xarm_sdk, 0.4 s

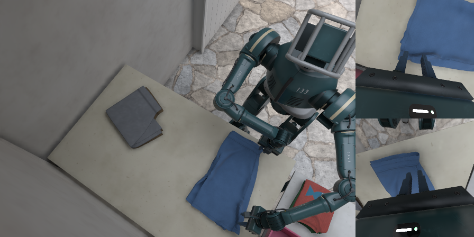R 284 108 98, 8 -13 -99, -25 96 -14, 16. L 606 268 107, 30 -38 -88, -91 -39 -15, 34. Base. Camera 835 157 1498, -23 -31 -92, -75 66 -4
right.set_servo_cartesian([283.6, 108.4, 98.4, -171.7, 2.7, -164.8])
right.set_gripper_position(127)
left.set_servo_cartesian([606.3, 267.7, 107.4, -170.4, -27.4, -71.2])
left.set_gripper_position(260)
base.move(0.0, 0.0, 0.0)

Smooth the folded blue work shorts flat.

right.set_servo_cartesian([312.9, 93.8, 106.2, -173.1, 2.3, -164.8])
right.set_gripper_position(196)
left.set_servo_cartesian([594.9, 268.7, 120.8, -172.0, -25.0, -70.5])
left.set_gripper_position(276)
base.move(0.0, 0.1, 0.0)
